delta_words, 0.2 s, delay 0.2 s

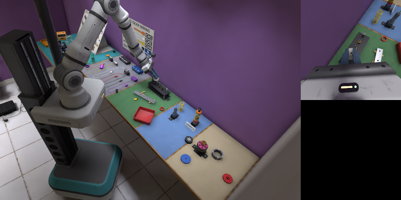R 90 732 1045, 65 74 -16, -24 0 -97, 12. Base. Camera 853, 4 67 74, 100 -7 0

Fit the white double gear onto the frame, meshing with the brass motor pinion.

R right 5 down 2 near 1 ccw 2 close 4 B500500500
